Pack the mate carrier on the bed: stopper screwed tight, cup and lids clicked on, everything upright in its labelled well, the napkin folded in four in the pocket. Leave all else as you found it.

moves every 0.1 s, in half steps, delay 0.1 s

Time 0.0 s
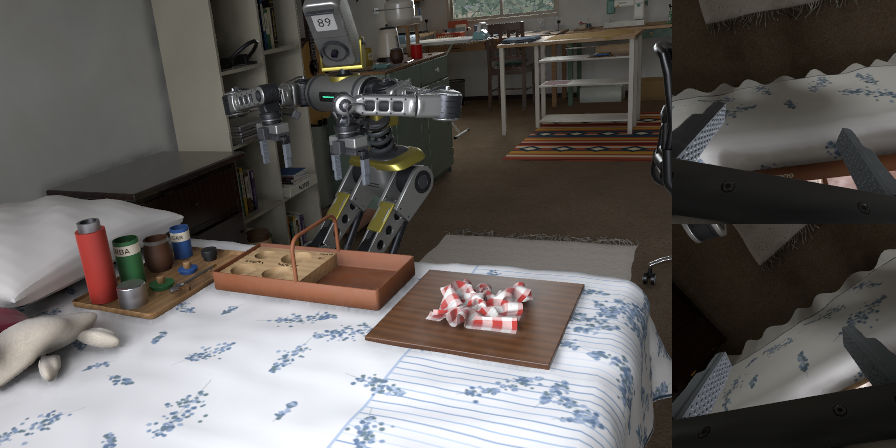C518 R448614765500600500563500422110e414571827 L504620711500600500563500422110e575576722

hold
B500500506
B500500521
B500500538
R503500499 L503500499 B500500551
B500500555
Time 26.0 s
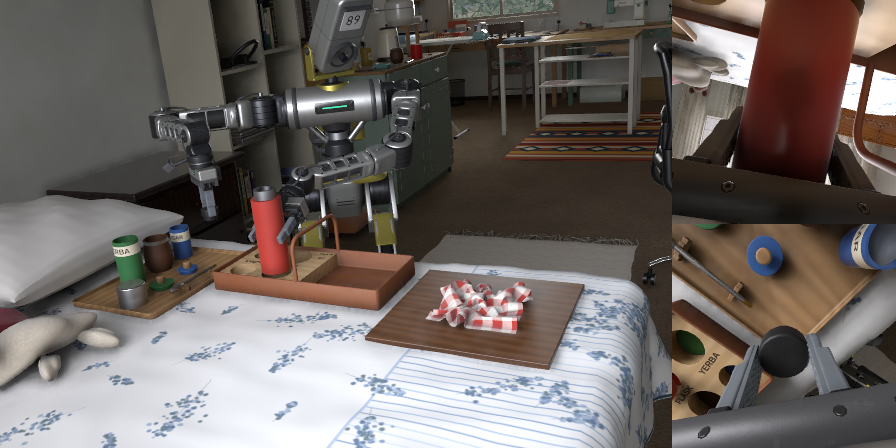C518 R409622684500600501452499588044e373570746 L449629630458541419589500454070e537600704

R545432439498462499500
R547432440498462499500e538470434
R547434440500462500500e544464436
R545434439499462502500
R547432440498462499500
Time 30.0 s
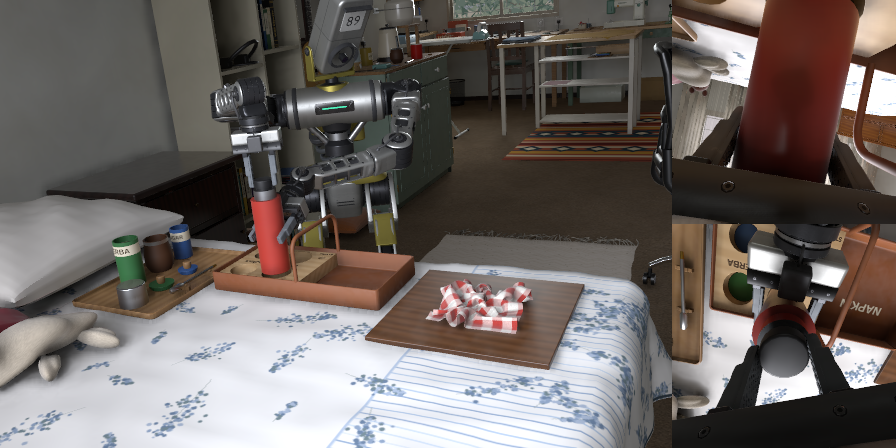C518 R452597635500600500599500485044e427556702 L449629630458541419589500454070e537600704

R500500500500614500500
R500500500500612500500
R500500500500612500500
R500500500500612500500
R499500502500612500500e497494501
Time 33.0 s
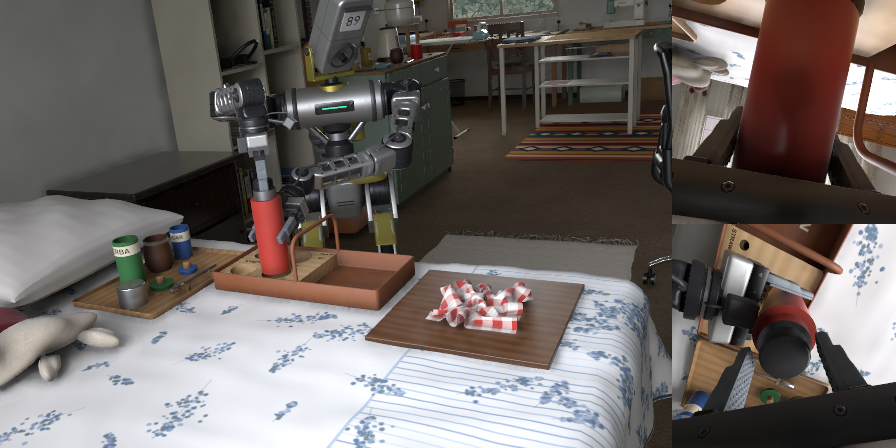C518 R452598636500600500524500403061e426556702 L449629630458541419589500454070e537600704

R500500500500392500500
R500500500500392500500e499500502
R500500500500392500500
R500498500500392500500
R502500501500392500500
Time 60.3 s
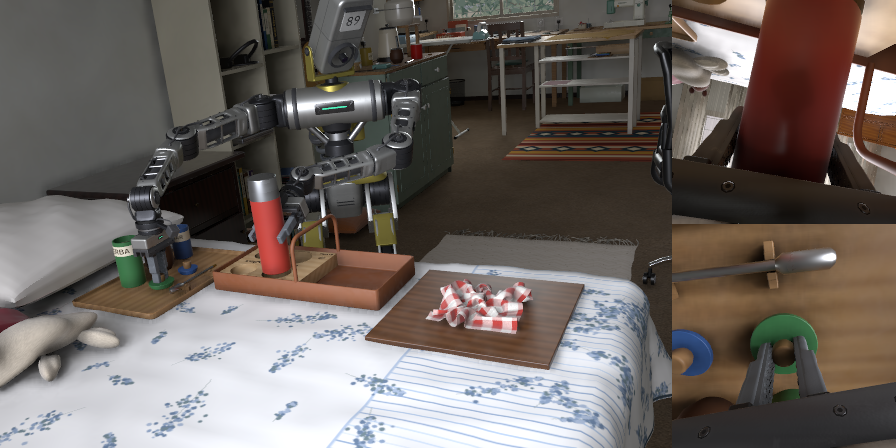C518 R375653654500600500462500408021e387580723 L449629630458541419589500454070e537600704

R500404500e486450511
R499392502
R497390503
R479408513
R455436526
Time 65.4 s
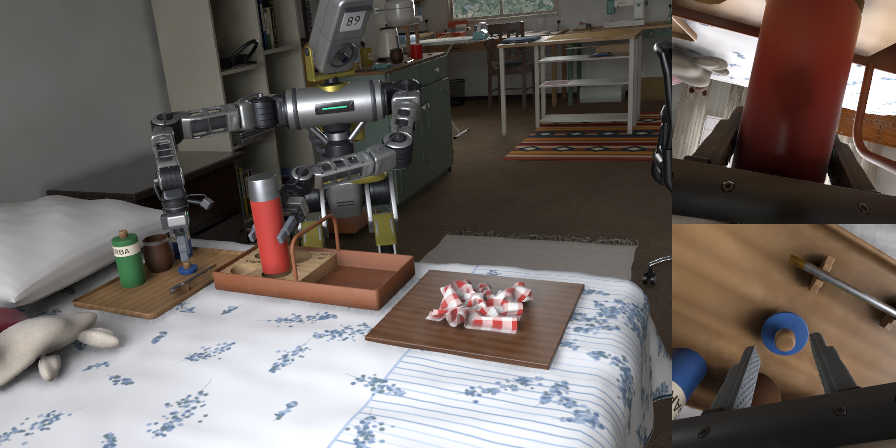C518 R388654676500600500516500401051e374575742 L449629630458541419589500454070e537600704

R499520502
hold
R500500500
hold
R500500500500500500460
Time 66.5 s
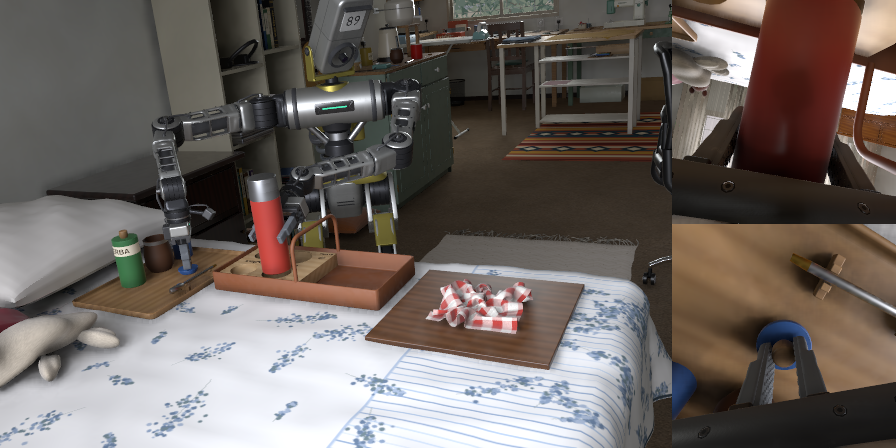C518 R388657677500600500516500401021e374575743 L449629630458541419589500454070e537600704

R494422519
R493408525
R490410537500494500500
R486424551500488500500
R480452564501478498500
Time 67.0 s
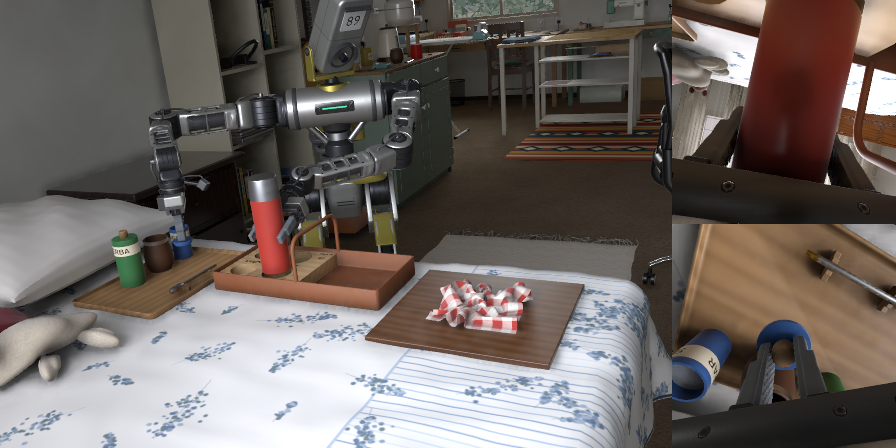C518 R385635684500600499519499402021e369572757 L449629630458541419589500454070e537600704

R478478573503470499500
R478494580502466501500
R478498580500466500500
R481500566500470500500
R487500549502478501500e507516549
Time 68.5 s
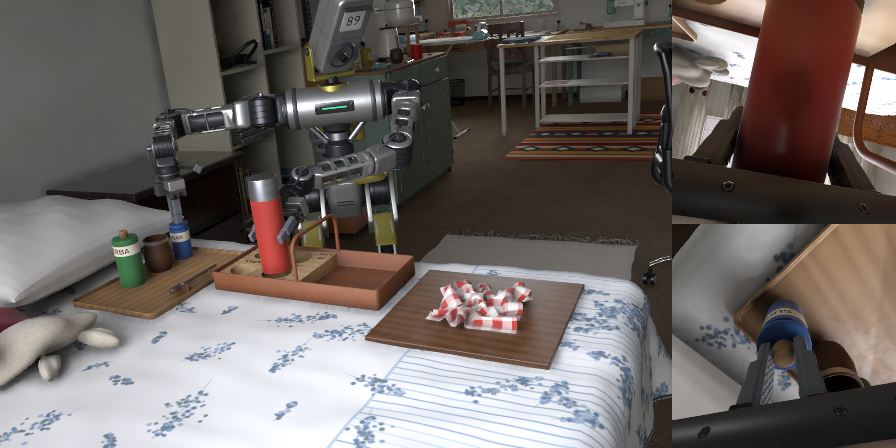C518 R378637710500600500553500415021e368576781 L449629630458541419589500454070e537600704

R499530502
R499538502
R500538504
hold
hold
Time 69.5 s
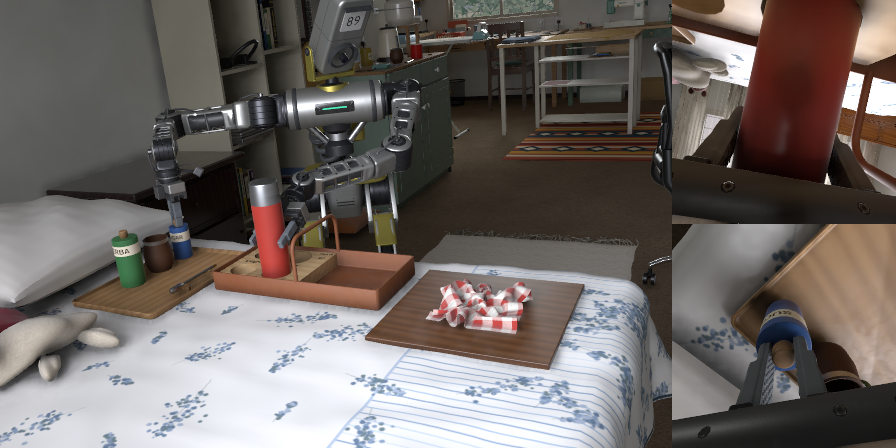C518 R377637709500600500553500415021e368576781 L448632629458540419589500454070e537602705

R500436500 L501532503e492512508
R500432500 L499530502e493508506
R500442500 L500516500e497504503
R500458500 Le499500502
R501478498 L502502501
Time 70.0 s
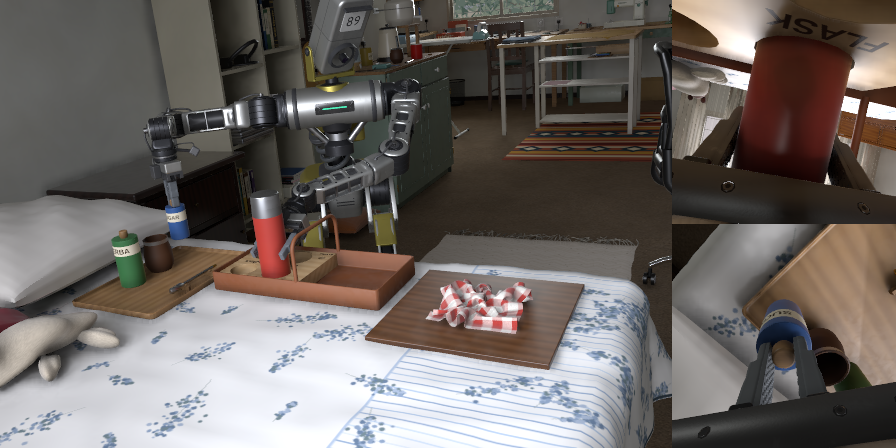C518 R377622710500600500553500415021e368576781 L448639629457539419589500454070e535605707

hold
R500498500
hold
L500504500501500498524
hold
hold
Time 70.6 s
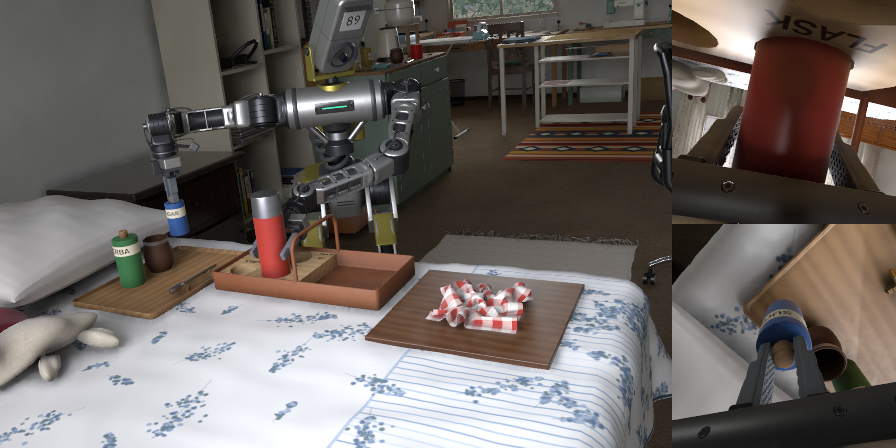C518 R378620710500600500553500415021e368576780 L448640629458540419589500454094e535605707

L500500500500500500500
L502498501
L510486517
L520470538
R518500488500494500500 L533456559
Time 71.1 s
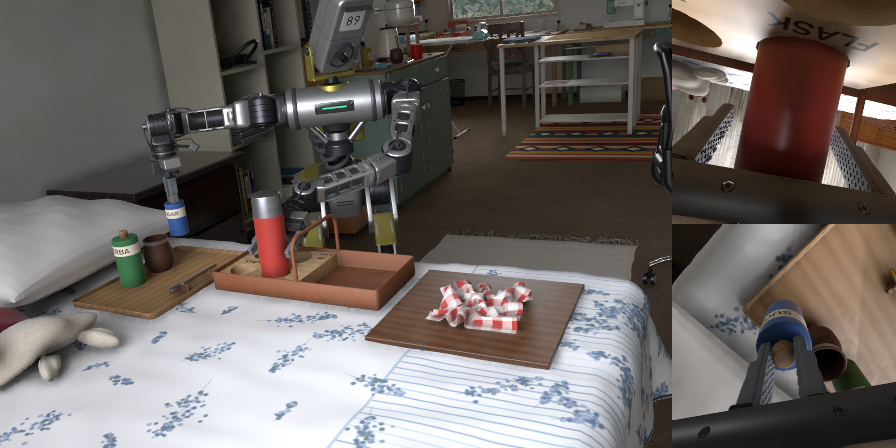C518 R378620710500600500553500415021e368576780 L450637632457540419589500454094e537605707

R540500474500486500500 L543446572e572492486
R562500460500480500500 L554448575507496499500e569484487
R577500451500474500500 L564454572513492495500e564482489
R585500446500472500500 L576462569519490491500e561480492
R588500445500470500500 L586468562525488489500e559478496
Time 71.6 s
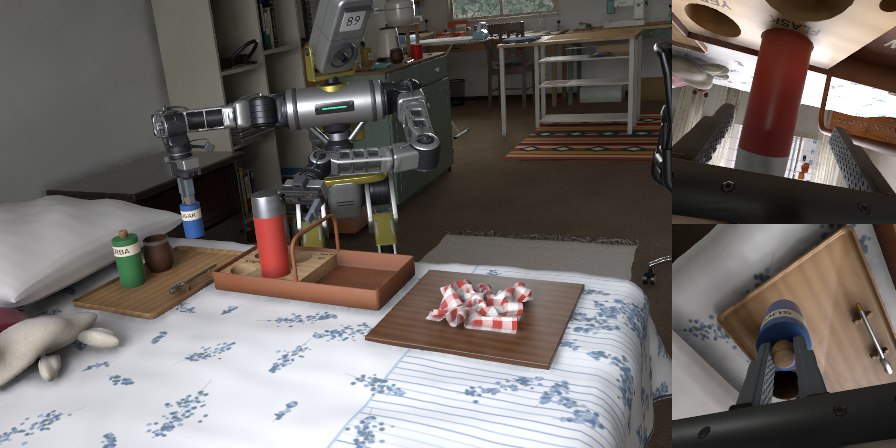C518 R393620700500600500567501426021e368573769 L464624652461546420590501457094e555603704

R586502444498470499500 L591472560527488488500e555476498
R584502445499472497500 L595474558529488489500e555474500
R585500446501472498500e531476411 L598474550532488488500
R586500444500470500500 L604476542533488486500
R583502447497470501500 L607478535535490485500
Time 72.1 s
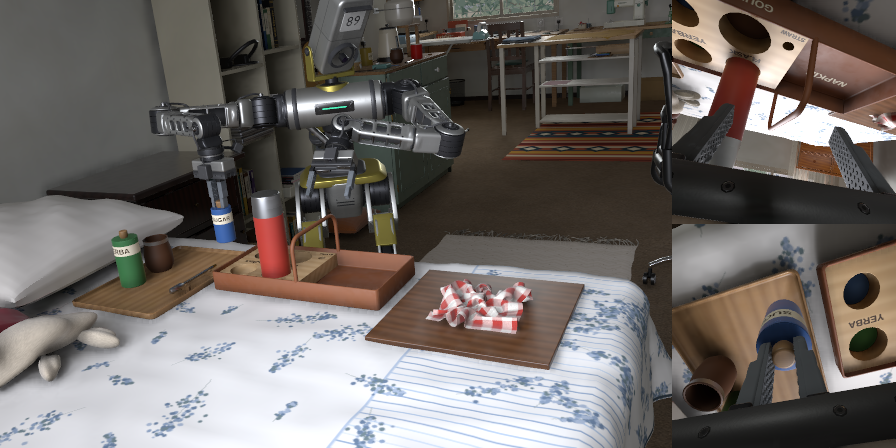C518 R419621683500600501587500450021e375566740 L493616669477572434595501468094e575595704

R578506452498472499500 L609480527537492486500
R570508457500472500500 L610480518538494488500
R565510461500474500500 L608482513538494488500
R556510468498478499500 L592484510534494489500e554462522
R545510474498480499500 L567488506526496492500e545456518
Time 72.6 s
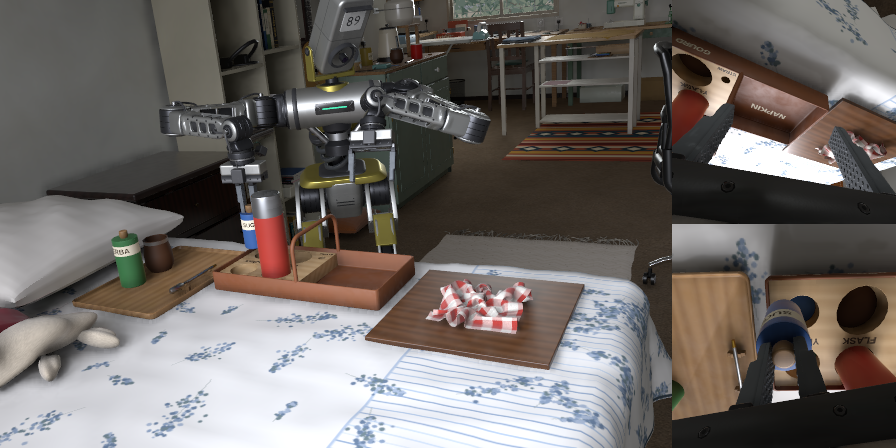C518 R439624672500600500596500474021e387566723 L521611674489591461596500474094e593587710

R524506485500488500500 L538492504515498496500e524474511
R509502495 Le509492504
hold
hold
hold
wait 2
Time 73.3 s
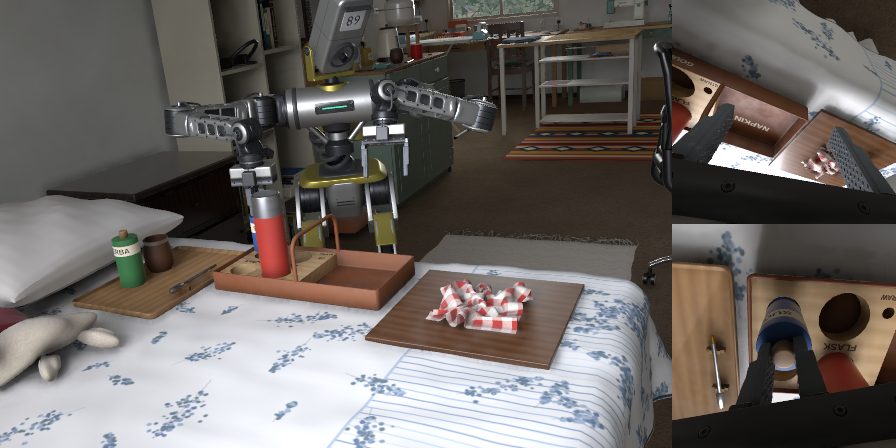C518 R442625670500600500598500479021e390566720 L526610675491594467597500474094e596584712

R497498501
hold
hold
hold
R501514498
R502530496
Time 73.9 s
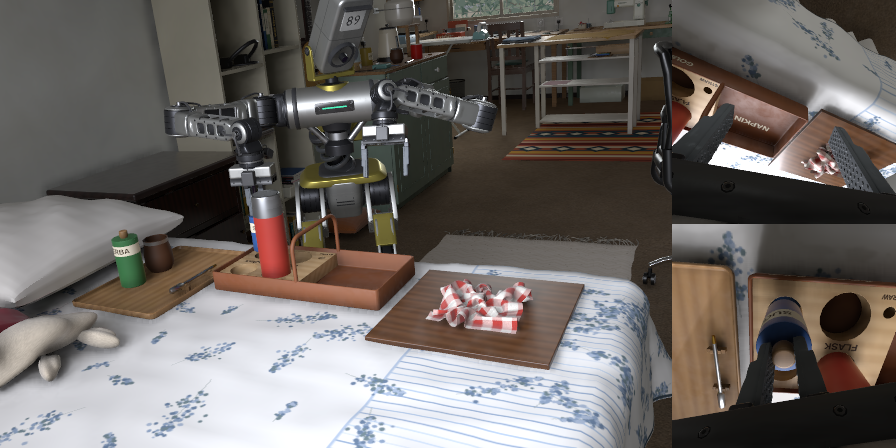C518 R442625670500600500598500479021e390566720 L526610675491594467597500474094e596584712

R501542498
R501544498e501512498
R500540500e501512498
R500532500e501512498
R500518500e500504500
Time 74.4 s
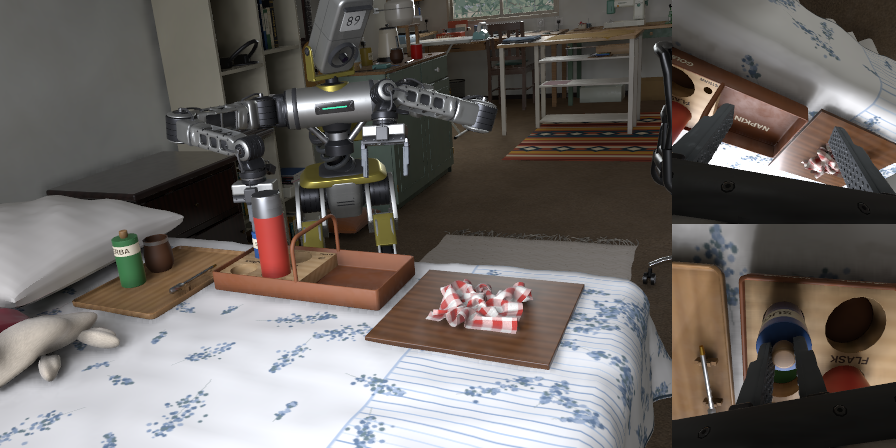C518 R442636670500600500598500479021e391570719 L526610675491594467597500474094e596584712

hold
hold
hold
R500504500500500500535
hold
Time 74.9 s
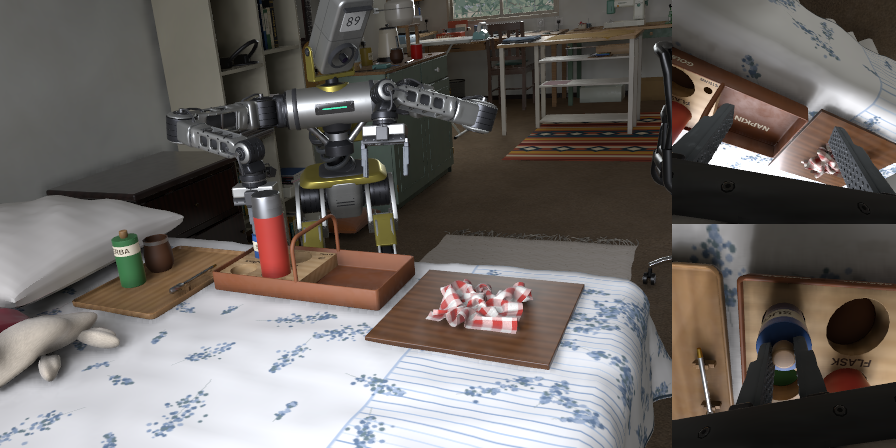C518 R442637670500600500598500479021e391570719 L526610675491594467597500474094e596584712

hold
hold
R500496500
R500474500
R496448500500498500500
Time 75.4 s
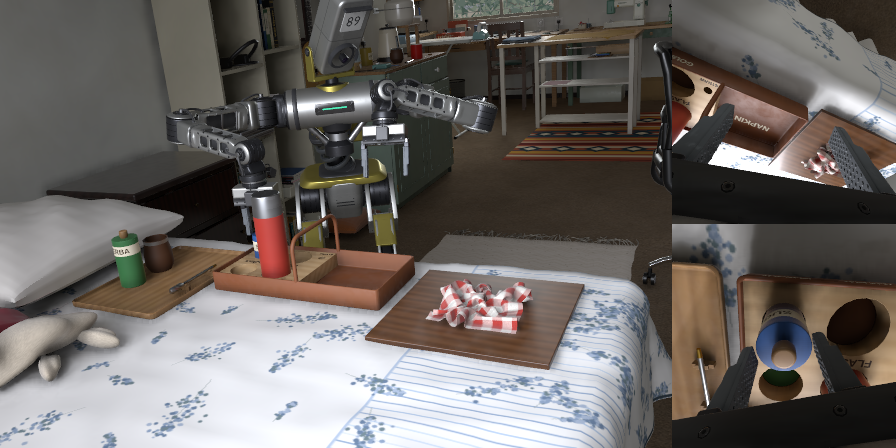C518 R442637670500600500598500479056e391570719 L526610675491594467597500474094e596584712

R480428500500494500500
R461420500500490500500
R433438499500482500500
R411462498500476500500
R400480497500474500500e468494543
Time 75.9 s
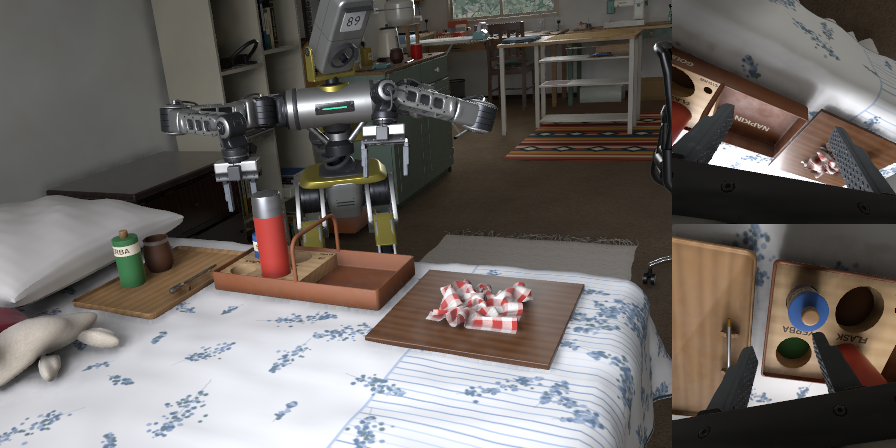C518 R427619669500600500600500492056e384565727 L526610675491594467597500474094e596584712

R399484496500474500500
R400486499502474501500
R398488498502472501500
R398488498500472500500
R398488498499474502500
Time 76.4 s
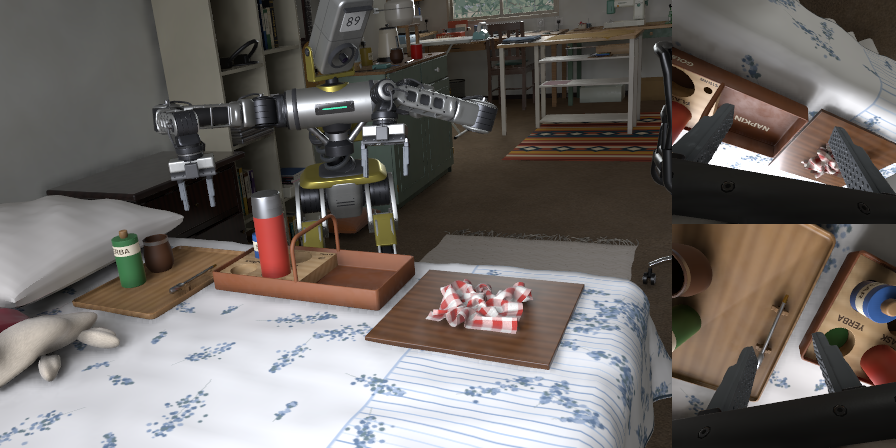C518 R402615668501600500599499515056e378565735 L526610675491594467597500474094e596584712

R400486499499474502500
R400486499500472500500e494496513
R399488496499472502500e498494504
R399490496499472502500e503492493
R401500495499474502500
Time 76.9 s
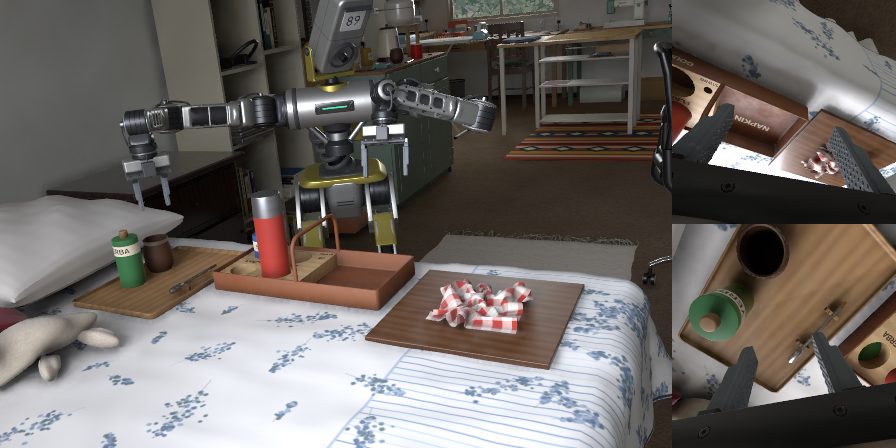C518 R374611668500600500592500540056e376565739 L526610675491594467597500474094e596584712

R405510493499476502500
R425514491499480502500
R450514493499486502500
R476508496
R493504497
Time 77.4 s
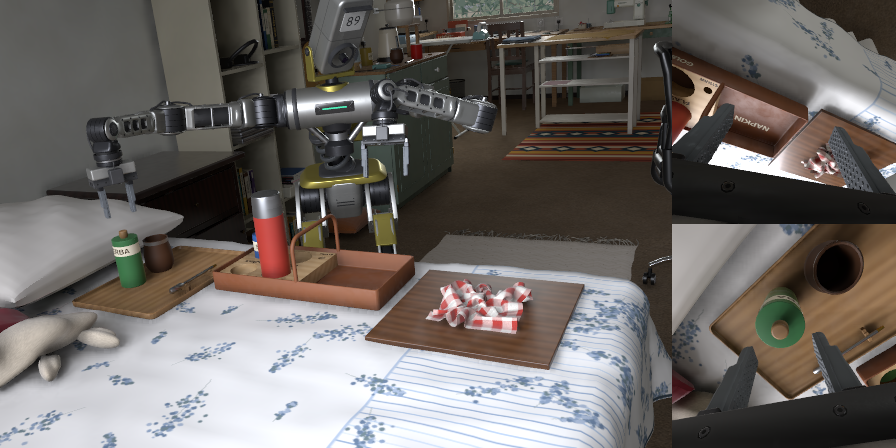C518 R353614666500600500583500555056e379566734 L526610675491594467597500474094e596584712

hold
hold
hold
hold
R498518499
R499538497
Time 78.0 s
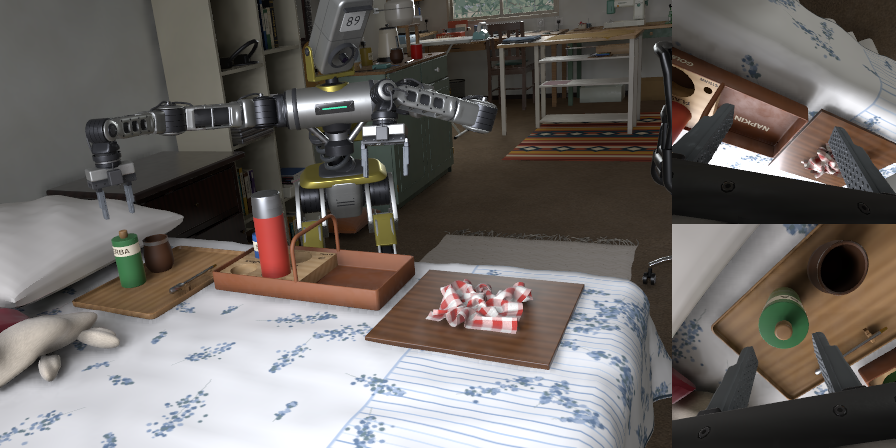C518 R353614666500600500583500556056e380566733 L526610675491594467597500474094e596584712

R499550497
R501550498
R500544500
R500534500
R500518500
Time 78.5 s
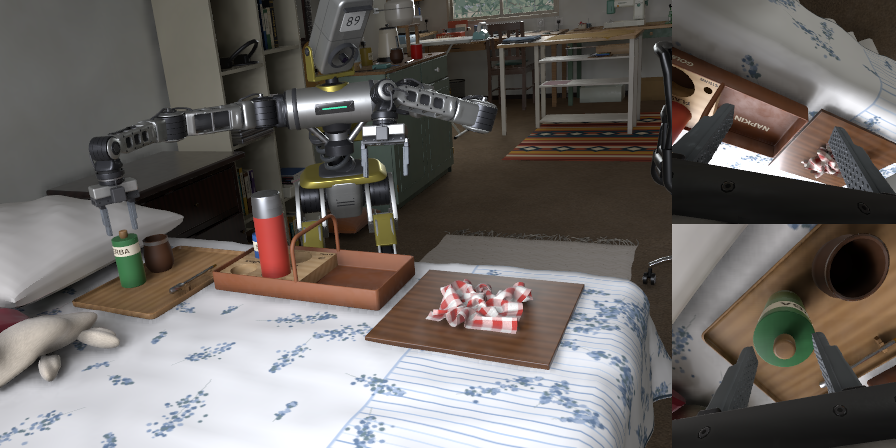C518 R353627666500600500583500556056e379571733 L526610675491594467597500474094e596584712

hold
R500500500
hold
R500500500500500500460
R500500500500500500460
R500500500500500500460
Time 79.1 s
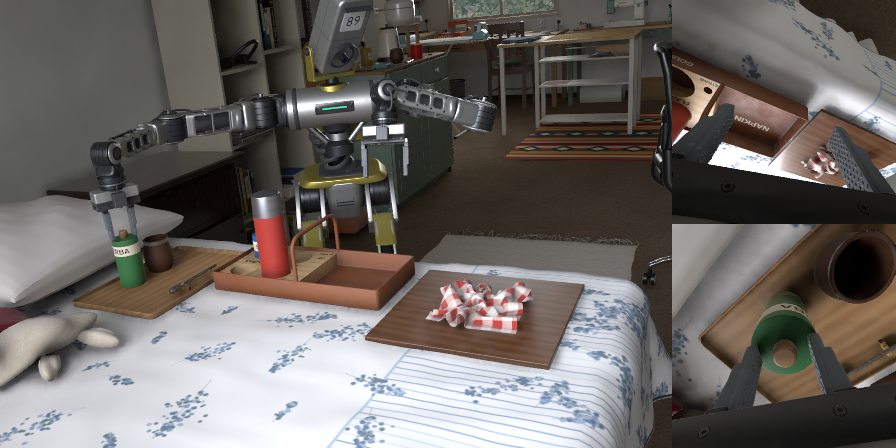C518 R353629665500600500583500556032e379572733 L526610675491594467597500474094e596584712

R500500500500500500479
R500496500
R500476500
R503450499
R514432498500498500500e502468496
R531428494500494500500
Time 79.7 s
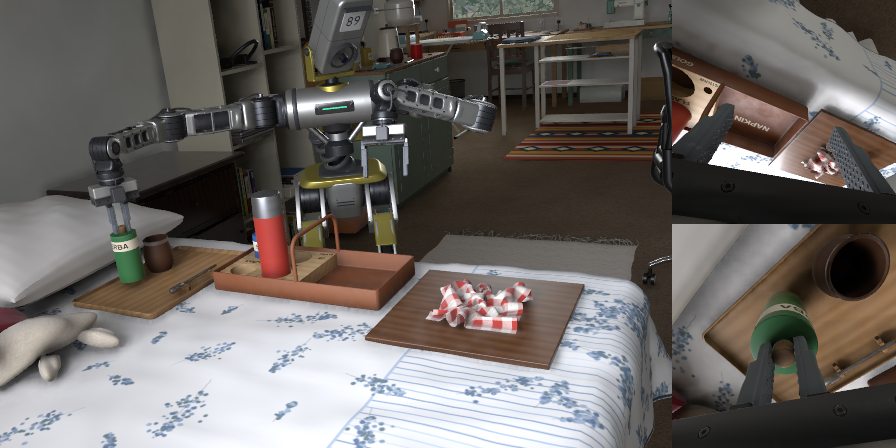C518 R353621665500600500583500556021e379568733 L526610675491594467597500474094e596584712

R557444490500488500500
R581468486500486500500
R595488483501484498500
R600496483501482498500
R600500483500482500500e508496486
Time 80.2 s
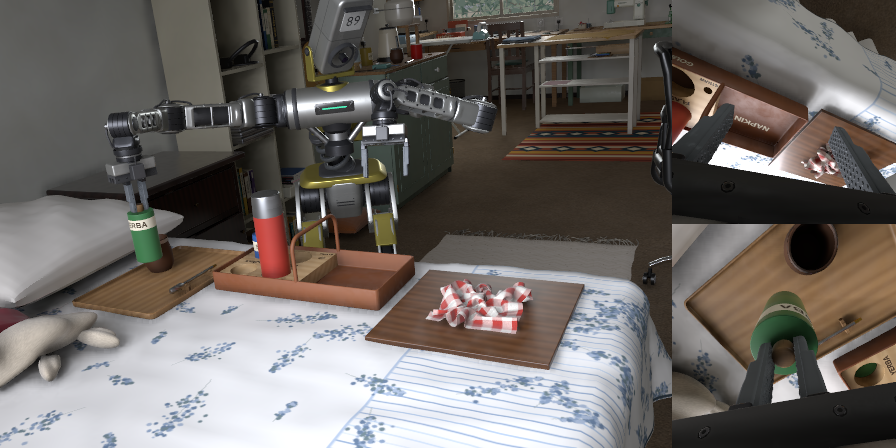C518 R370611662500600500577500564021e379565734 L526610675491594467597500474094e596584712

R599502485500482500500e512492483
R599502485501482498500e516494479
R600500483501482498500e520494474
R600500481500482500500
R596502481500484500500
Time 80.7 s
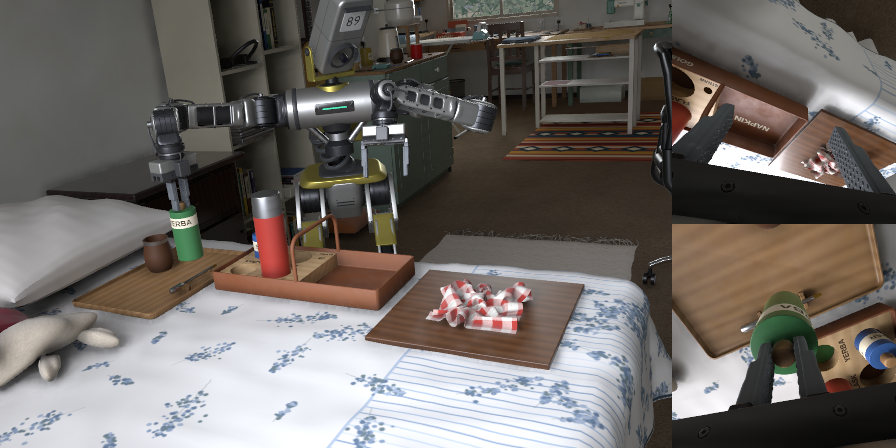C518 R398612658500600500564500577021e383563728 L526610675491594467597500474094e596584712

R588506480500488500500
R576506477500490500500
R567508473
R559510471498498499500
R548510475e535494470
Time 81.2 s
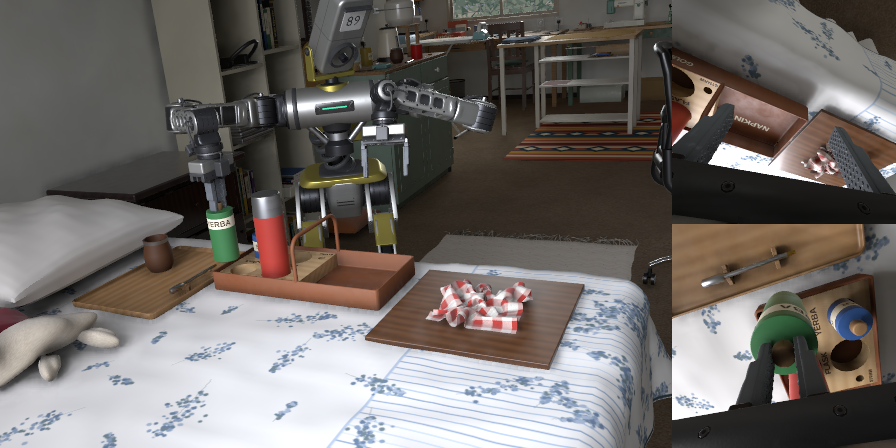C518 R423614651500600500555500583021e395564716 L526610675491594467597500474094e596584712

R538506480
R521502487
hold
hold
hold
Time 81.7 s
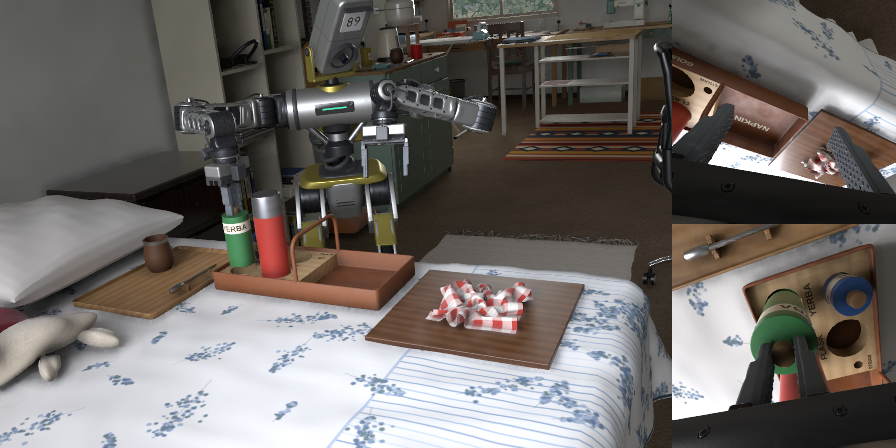C518 R430616648500600500555500583021e399563713 L526610675491594467597500474094e596584712

R500512500
R501528498
R499540497
R500544500
R499540502
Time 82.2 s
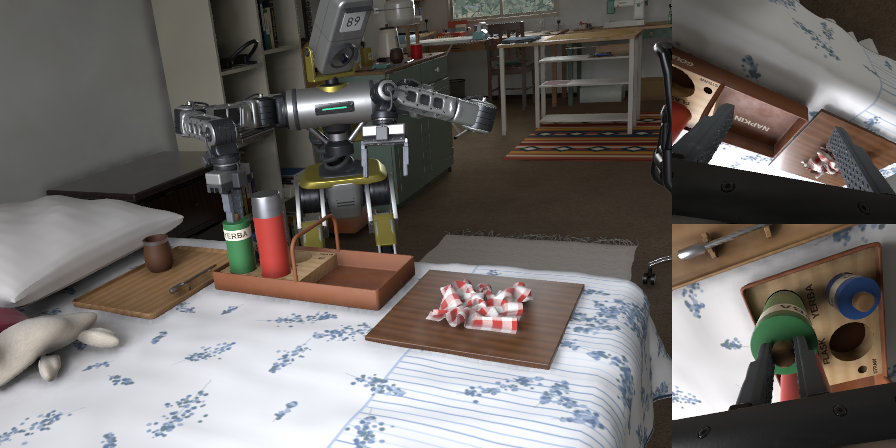C518 R430621647500600500555500583021e399566713 L526610675491594467597500474094e596584712

R500532500
R500516500
R502504501
hold
hold
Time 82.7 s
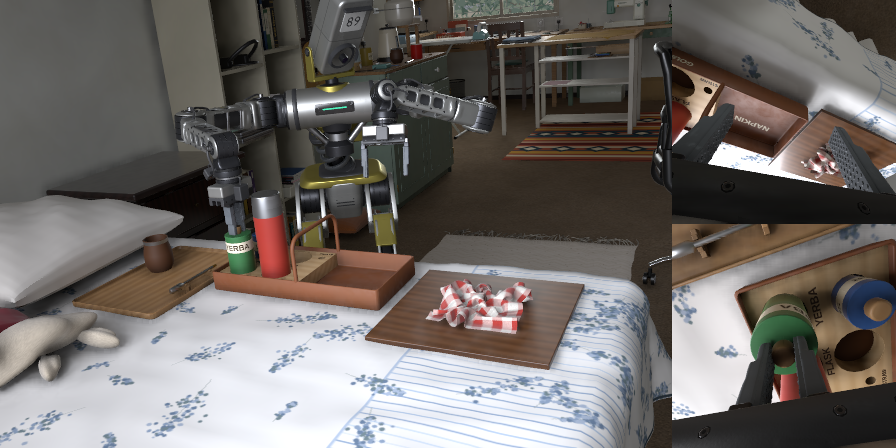C518 R430628648500600499555501583021e398569713 L526610675491594467597500474094e596584712

R500502500501500498540
R500502500501500498540
R500502500502498501540
R500502500502498501540
R500502500500500500540
R500502500501502498540
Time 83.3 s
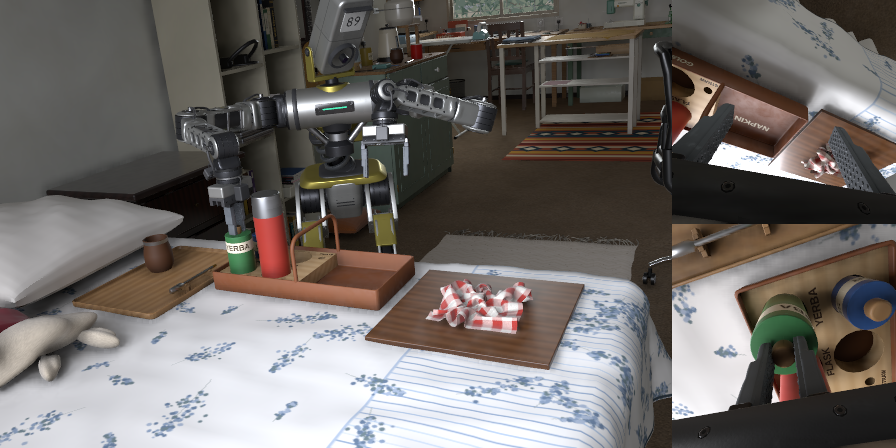C518 R430628647499600500555500584021e399569712 L526610675491594467597500474094e596584712

R500500500501500498540
R500500500500500500540
hold
hold
hold
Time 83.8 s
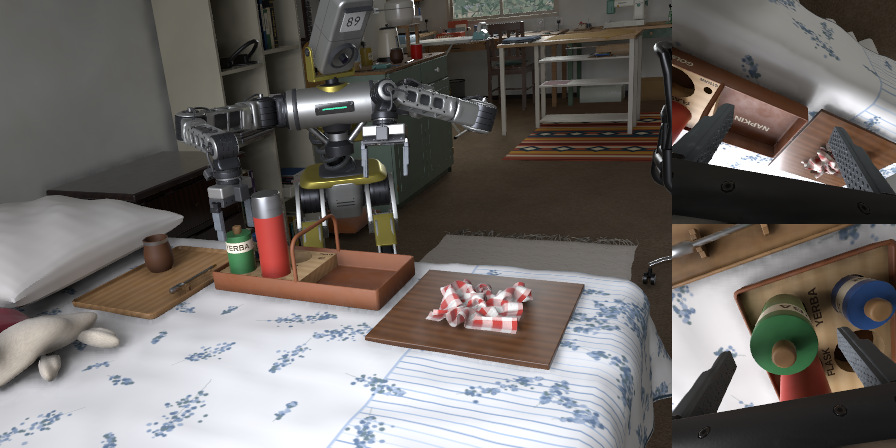C518 R430629648500600500555500583101e399569712 L526610675491594467597500474094e596584712

hold
R500486500
R499462502
R482452512
R450458528
R427474542500506500500e444486552 L500500500
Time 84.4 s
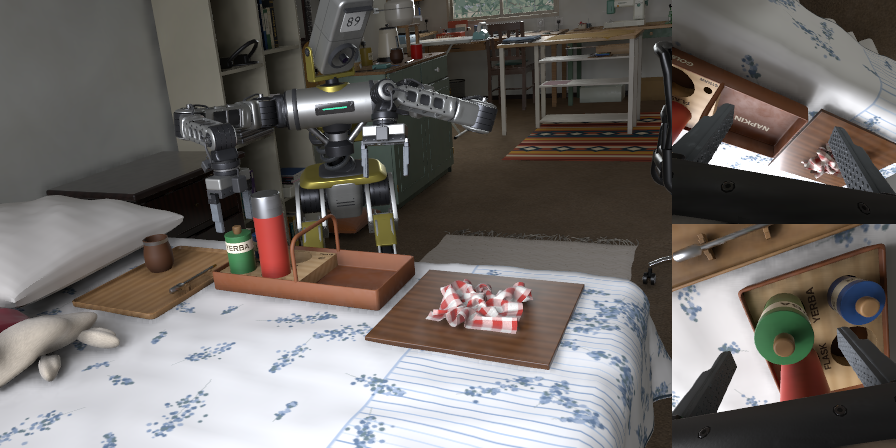C518 R427621649500600500555500583101e394566716 L526610675491594467597500474094e596584712

R417490548500518500500e440494561
R424502547500532500500e449500556
R437506542502544501500
R449502536502550501500
R451504535500552500500
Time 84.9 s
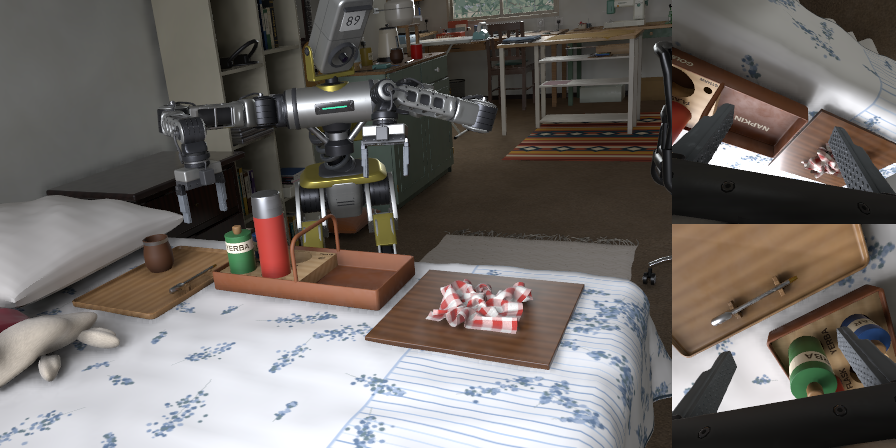C518 R408619661500600500573500569101e383566728 L526610675491594467597500474094e596584712

R451504535500554500500
R450504534501554498500
R450504534500552500500
R451504535502552501500
R452504533500552500500
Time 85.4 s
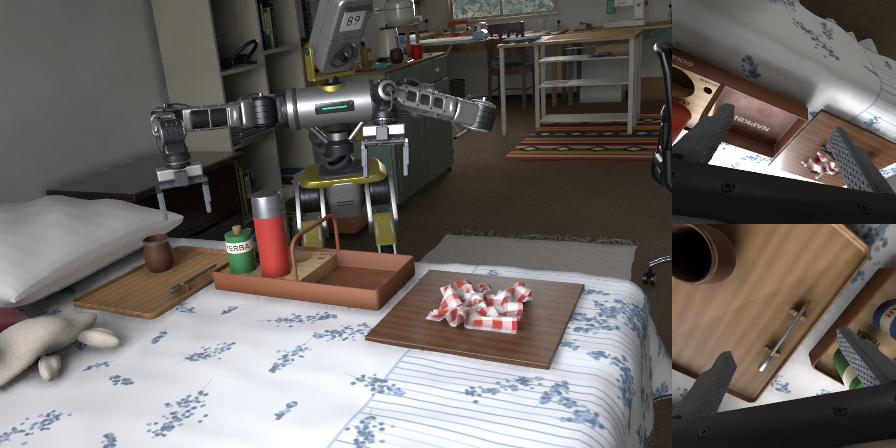C518 R394620670500600500597500524101e375568740 L526610675491594467597500474094e596584712

R452504533500552500500
R449504536500552500500
R448506538500552500500
R446514544500544500500
R439526554500528500500
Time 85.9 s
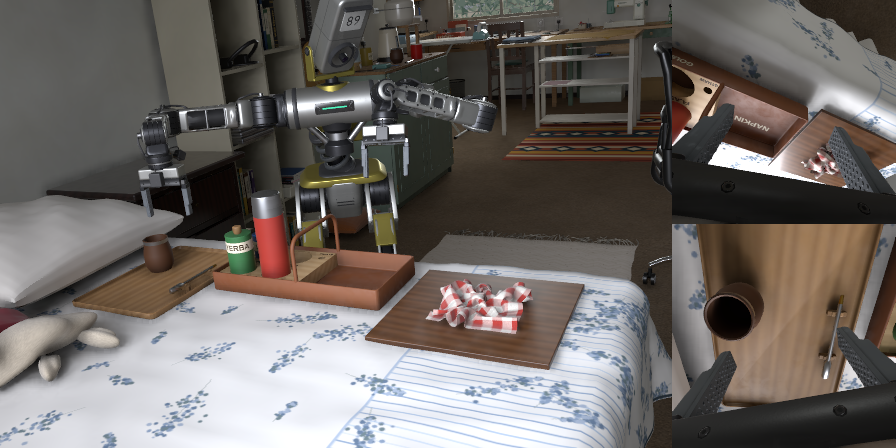C518 R380621680500600500596500474101e371570752 L526610675491594467597500474094e596584712

R443530554500514500500
R460524541
R476516524502500501500
R489508510
hold
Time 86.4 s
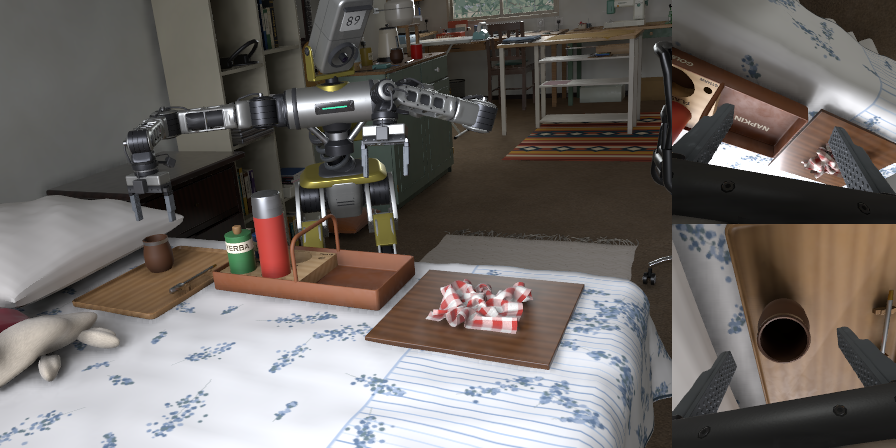C518 R368628692500600500592500460101e368573764 L526610675491594467597500474094e596584712

hold
R497522492
R492546483
R492558483
R494558489
